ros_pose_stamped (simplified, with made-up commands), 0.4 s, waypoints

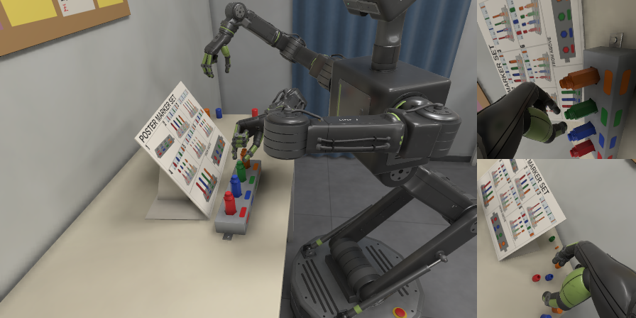R 402 -457 253, 0 -1 -100, 94 33 -1, 56, tips 15 13 125, 23 82 126, 6 86 126, -10 40 66, -21 39 60. L 419 -35 122, 54 64 -54, -75 66 3, 8, tips 16 -31 125, 15 -64 125, 7 -45 66, -10 -42 59, -21 -41 54. Base. Camera 544 728 599, -13 -84 -53, -98 20 -8
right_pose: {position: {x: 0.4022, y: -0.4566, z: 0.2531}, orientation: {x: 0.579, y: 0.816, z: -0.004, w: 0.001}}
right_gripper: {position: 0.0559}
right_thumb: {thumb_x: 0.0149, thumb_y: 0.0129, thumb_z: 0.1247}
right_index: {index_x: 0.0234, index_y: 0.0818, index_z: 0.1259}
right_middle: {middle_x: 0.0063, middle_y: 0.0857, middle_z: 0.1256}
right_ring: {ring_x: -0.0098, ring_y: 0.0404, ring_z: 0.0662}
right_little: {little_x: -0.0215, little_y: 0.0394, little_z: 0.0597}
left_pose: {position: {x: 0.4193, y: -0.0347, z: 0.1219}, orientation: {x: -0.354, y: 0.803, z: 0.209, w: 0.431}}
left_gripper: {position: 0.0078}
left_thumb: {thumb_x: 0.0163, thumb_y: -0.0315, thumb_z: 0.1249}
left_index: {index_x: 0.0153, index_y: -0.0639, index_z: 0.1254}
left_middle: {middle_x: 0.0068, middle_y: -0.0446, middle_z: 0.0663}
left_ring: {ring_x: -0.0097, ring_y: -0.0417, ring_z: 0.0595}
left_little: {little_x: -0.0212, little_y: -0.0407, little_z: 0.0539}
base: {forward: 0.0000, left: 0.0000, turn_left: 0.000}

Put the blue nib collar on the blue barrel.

right_pose: {position: {x: 0.4633, y: -0.4844, z: 0.1893}, orientation: {x: 0.463, y: 0.887, z: -0.003, w: 0.002}}
right_gripper: {position: 0.0439}
right_thumb: {thumb_x: 0.0150, thumb_y: 0.0162, thumb_z: 0.1242}
right_index: {index_x: 0.0234, index_y: 0.0754, index_z: 0.1259}
right_middle: {middle_x: 0.0063, middle_y: 0.0759, middle_z: 0.1256}
right_ring: {ring_x: -0.0098, ring_y: 0.0405, ring_z: 0.0664}
right_little: {little_x: -0.0208, little_y: 0.0396, little_z: 0.0596}
left_pose: {position: {x: 0.4122, y: 0.0106, z: 0.1962}, orientation: {x: -0.409, y: 0.815, z: 0.195, w: 0.362}}
left_gripper: {position: 0.0279}
left_thumb: {thumb_x: 0.0153, thumb_y: -0.0174, thumb_z: 0.1249}
left_index: {index_x: 0.0153, index_y: -0.0760, index_z: 0.1254}
left_middle: {middle_x: 0.0062, middle_y: -0.0446, middle_z: 0.0716}
left_ring: {ring_x: -0.0096, ring_y: -0.0417, ring_z: 0.0619}
left_little: {little_x: -0.0213, little_y: -0.0407, little_z: 0.0559}
base: {forward: 0.0001, left: 0.0000, turn_left: 0.000}
